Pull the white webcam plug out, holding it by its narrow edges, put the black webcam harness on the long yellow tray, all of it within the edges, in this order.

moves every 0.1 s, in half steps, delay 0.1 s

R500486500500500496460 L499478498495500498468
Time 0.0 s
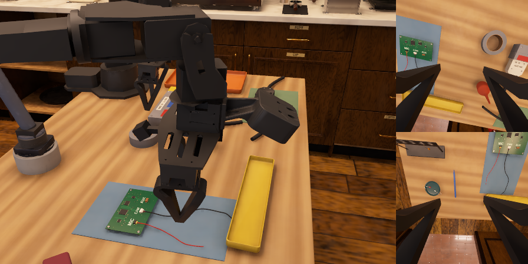C530 R496577337499600500512501599066 L475590429500600501512499599066

R495488509502500495460 L514482496494500496500
R487494521501502493460 L534488494495502493500
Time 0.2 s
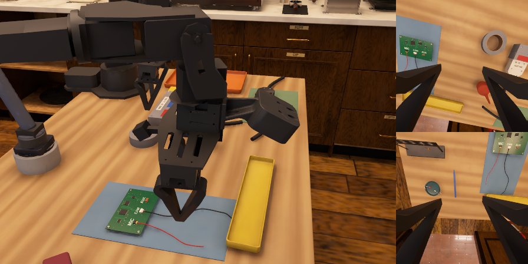C530 R496577337499600500512501599054 L475589429500600501512499599055

R477506542503502492464 L567492494493504488500
R468518563503504492500 L600496495492506482500
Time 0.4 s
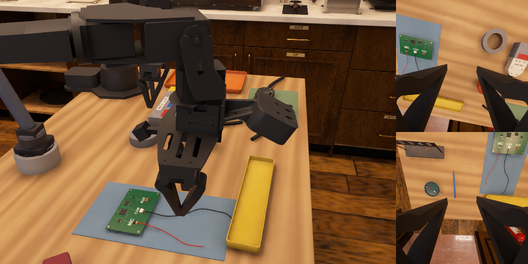C530 R495579340499600499513501599036 L478590429502600501513499599037

R461528582503504492500 L623496498491506478500
R456542592501504493500 L639494500489508474500
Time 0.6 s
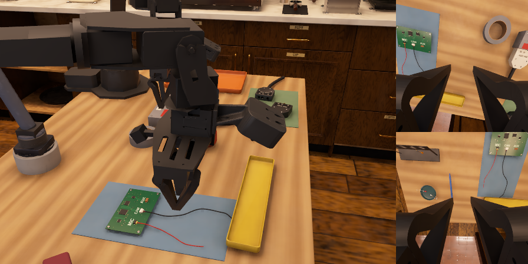C530 R494582343499600499514501599022 L484590428505600500515499599034

R452552598501504493500 L646492501488508472500
R453560600500504496500 L651490504488508472500
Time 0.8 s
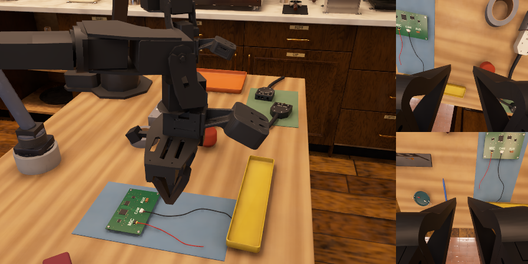C530 R489588352500600499516501599018 L497591429513599498518500598034

R451564601500504496500 L653496503490508472500
R451568601500504496500 L650508502490508472500
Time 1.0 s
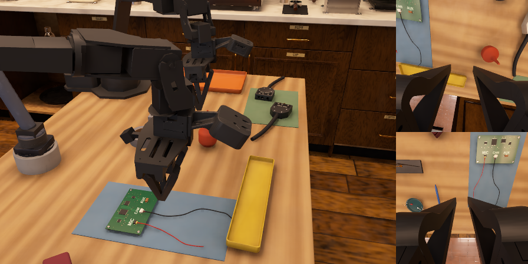C530 R487591358501600499517501598018 L505591429518598496520501598034

R453574600501504497500 L640534502491506473500
R456576597501504497500 L623562504493506479500
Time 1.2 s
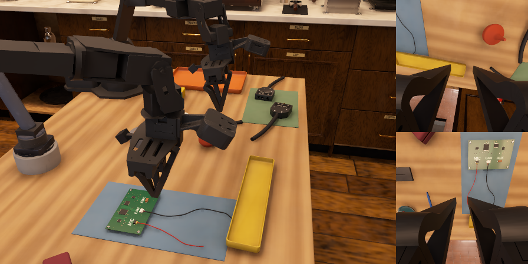C530 R482598367502600499520500598018 L519594430526596494523500597034

R461578588501504497500 L604580506495504483500
R465578578 L590588503495504487500
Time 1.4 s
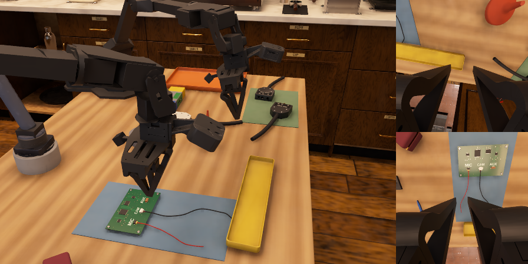C530 R479604375502600500521500598018 L527600430530595492524500597034

R469578565499502498500 L575576499495502489500
R473578555 L561554496493502490500
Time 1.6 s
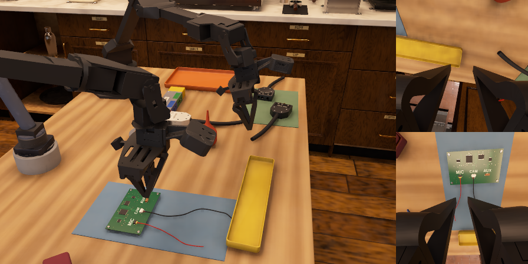C530 R477610380502600500522500598018 L533608431532594491525501597034

R478570542 L545526494
R485558532
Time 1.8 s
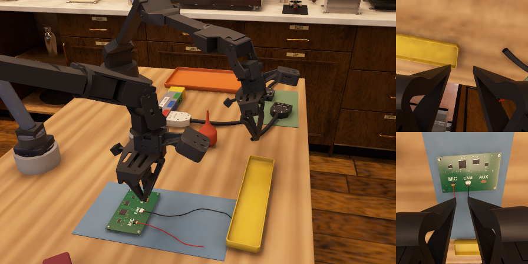C530 R475616384502600499522500597018 L536613431533594491525501597034

R491540521 L518486492495502493500
R494524511
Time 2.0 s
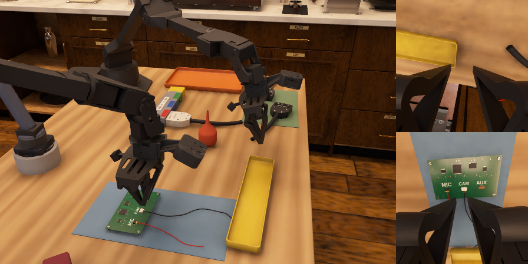C530 R474619386502600499522500597018 L538614431534594491525501597034

hold
hold
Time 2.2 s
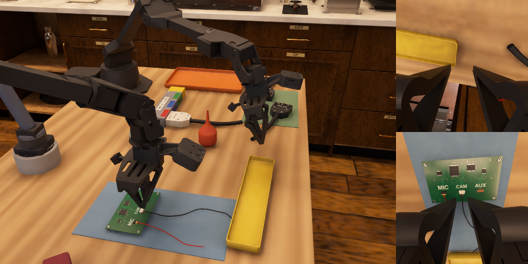C530 R473621386502600499522500598018 L538614431534594490525501597034

hold
hold
hold
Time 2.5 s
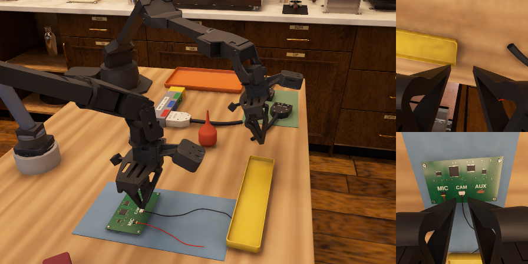C530 R473621386502600499522500598018 L538614431534594490525501597034

R503508501 L506494489498504496500
R506518500497500499500 L506508482502506495500
R506522500 L507522475504510494500
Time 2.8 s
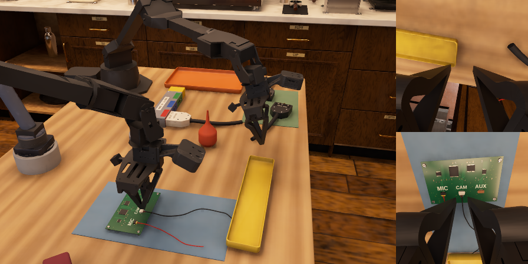C530 R474622386502600499522501598018 L538615430534593491526500596034

R506522500 L508528473506512493500
L511528474506512493500
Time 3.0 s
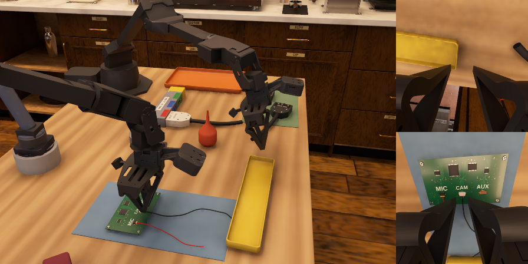C530 R474624386502600498522502598018 L539619429535593492529498596034

L510524478506510493500
L508510484
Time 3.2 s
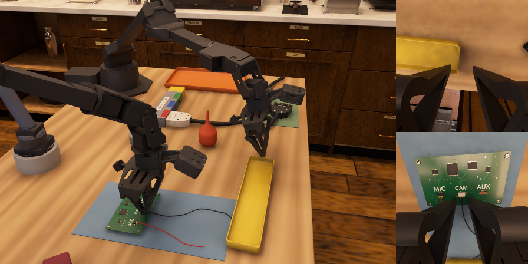C530 R474625386502600498522502598018 L539622427536593493532495595034

L505498487
hold
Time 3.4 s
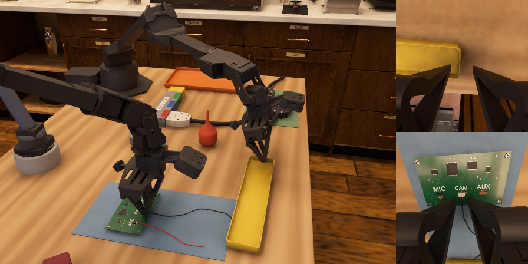C530 R474625386502600498522502598018 L540624427536593494533494594034

hold
hold
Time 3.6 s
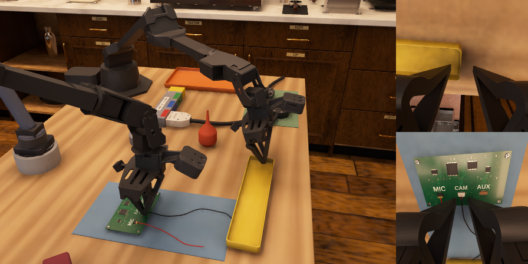C530 R474625386502600498522502598018 L540624426536593494533494594034

hold
R502494504
R500490506501500497500
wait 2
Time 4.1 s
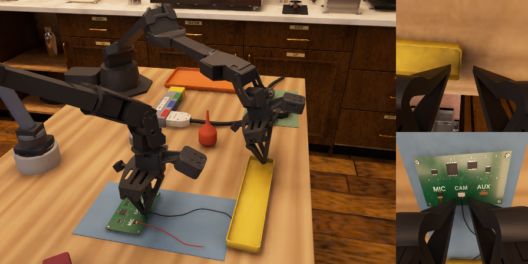C530 R474625386503600498522502598018 L540624426536593494533494594034

hold
hold
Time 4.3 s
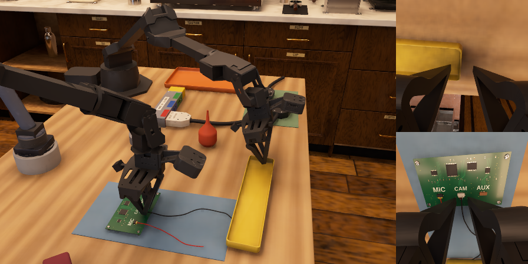C530 R474625386503600497522502598018 L540624426536593494533494594034

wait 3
R502490504502498499492 L504478494497502497466
hold
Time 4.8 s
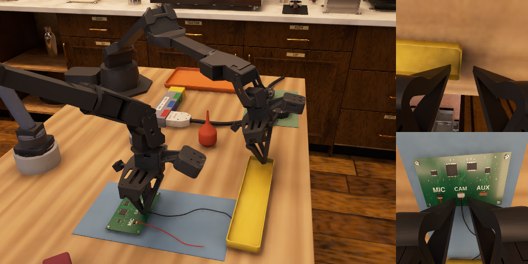C530 R474625386503600497522502598015 L540624426536593494533494594033

hold
L504478494497500497500
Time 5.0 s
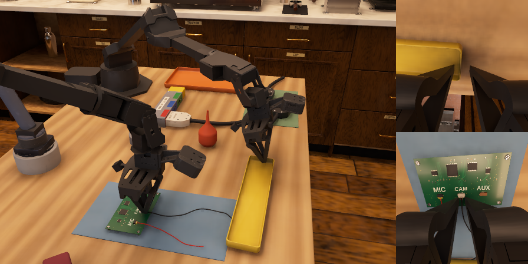C530 R474625386502600497521502598009 L540624426536593494533493594015

hold
hold
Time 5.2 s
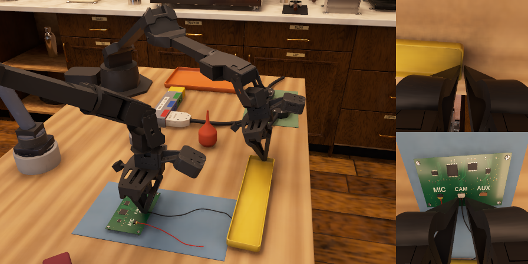C530 R474625386502600497521502598009 L540624426536593494533493594003

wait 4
R497496503500502500500
R492502501496502502500
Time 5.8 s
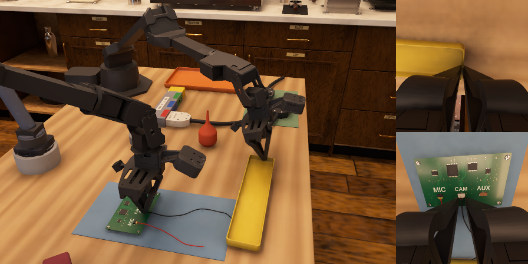C530 R474625386502600497521502598009 L540624426536593494533493594002

R492504501
R492504501496500502497
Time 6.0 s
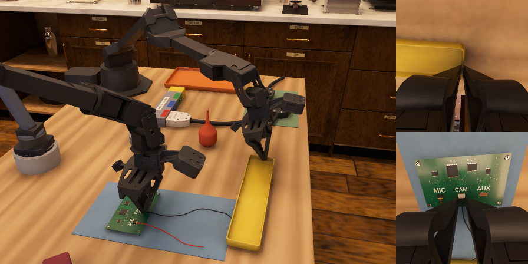C530 R474625386502600497522503597009 L540624426536593494533493594002

hold
hold
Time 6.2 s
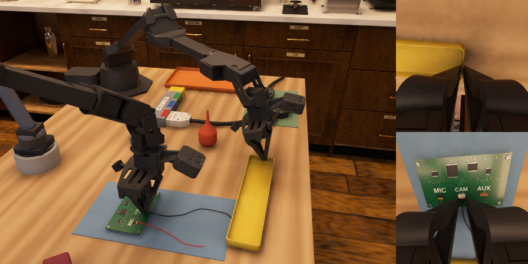C530 R474625386503600496522503597009 L540624426536593494533493594002

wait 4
R508496499500500500500 L503442492493500494500
R523490497500500496500 L505408491491500493500
R530488494 L508394503
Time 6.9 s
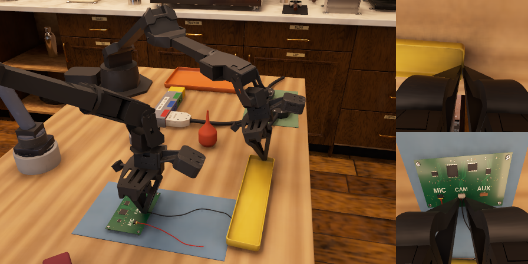C530 R474625386503600496522503597008 L540624426536593494533493594002

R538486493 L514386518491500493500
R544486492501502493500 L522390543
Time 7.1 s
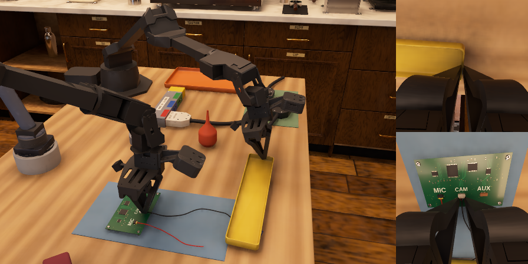C530 R474625386503600496522503598008 L539623427535593495534492594002

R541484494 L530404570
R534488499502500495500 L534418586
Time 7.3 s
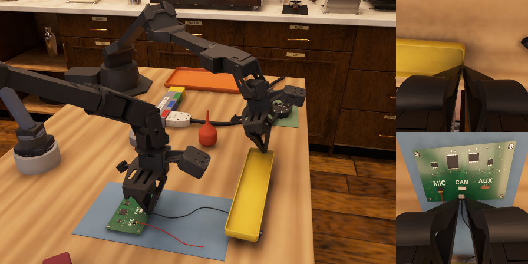C530 R477624385504600496522503597008 L540619431535593495534492594002

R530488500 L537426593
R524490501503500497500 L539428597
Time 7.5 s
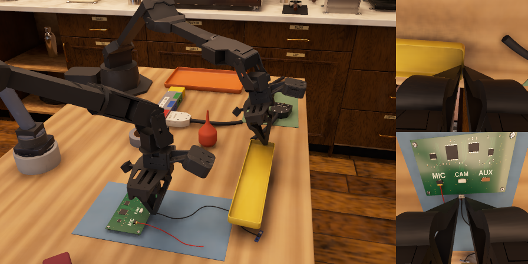C530 R479624384505600496522503597009 L542618438535594495534493594002

L538430595
L535432583
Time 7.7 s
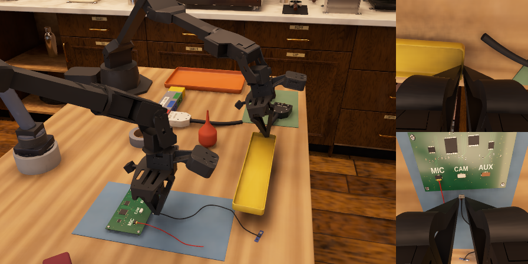C530 R481624384505600496522503597008 L544617445535594495534493594002

L527436564
L519438540
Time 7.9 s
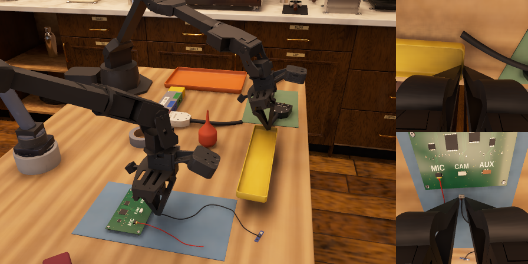C530 R481624384505600496523503597008 L546617453535594495533493594002

hold
hold
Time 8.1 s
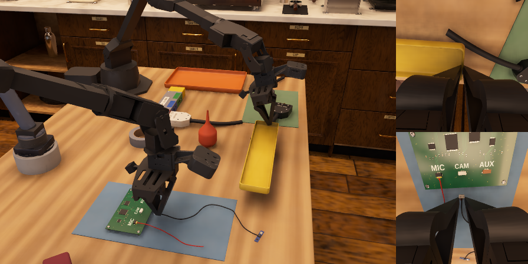C530 R481624384505600496523503597008 L547616456535594494533493594002

hold
R522456506510506492500
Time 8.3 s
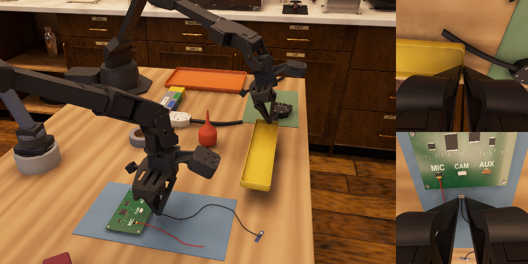C530 R481624384505600496523503597008 L547616457535594494533493594002

R537420506516514487500
R561386500521524483500
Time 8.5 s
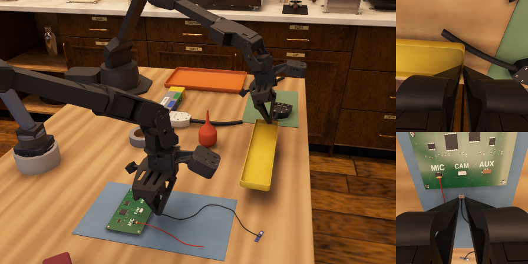C530 R481624383505600496523502597008 L547616457535594494533493594002

R579356497526530478500
R592346492529532477500
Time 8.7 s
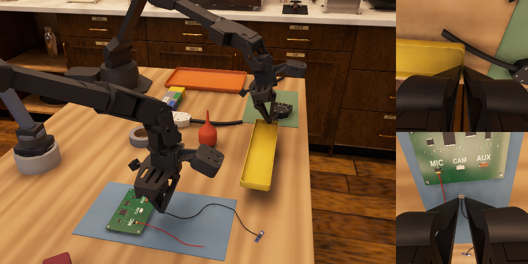C530 R484620383506600498527500596008 L547616457535594494533493594002

R596348486529534477500
R597358483528534479500
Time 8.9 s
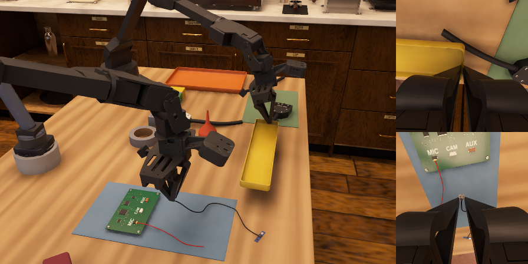C530 R491610382511599504537492593008 L547616457535594494533493594002

R598366480526536480500
R599374482525536481500
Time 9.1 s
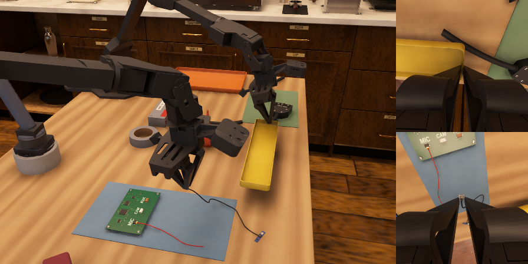C530 R498603381515598509545485588008 L547616457535594494533493594002

R599380482525536481500
R598380485523534482500
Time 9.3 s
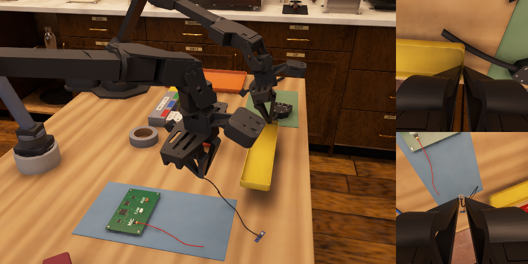C530 R506595379520597512553479582008 L547616457535594494533493594002

R593382485523534484500
R583378485522534484500
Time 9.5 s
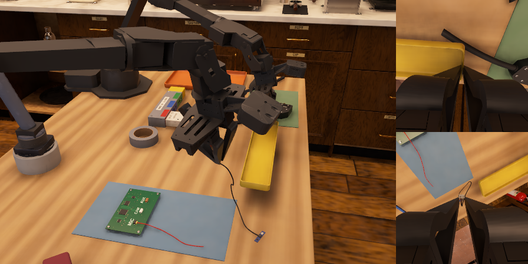C530 R513586378526595516559472576008 L547616457535594494533493594002

R566374487522534484500 L507444491
R540376487518534490500 L501456476492500492500
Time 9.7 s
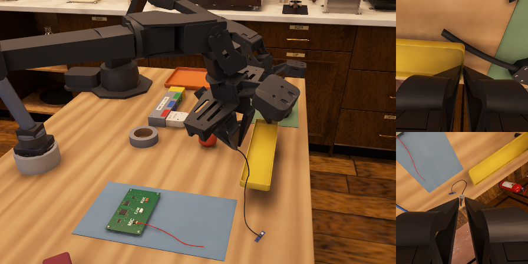C530 R519578377530593518564466568008 L547616457535594494533493594002

R515382489514532496500 L493470453495500493500
R496388491510530504500 L486474421
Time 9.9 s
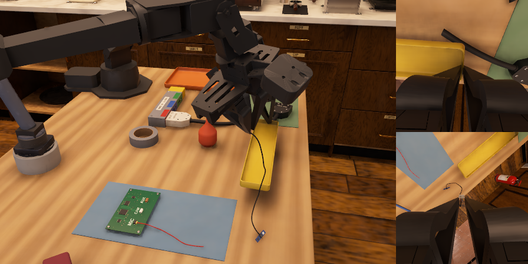C530 R522570376534592520570461560008 L547616456535593494533494594002

R487394490509528507500 L481486397
R485410491508528508500 L476498386
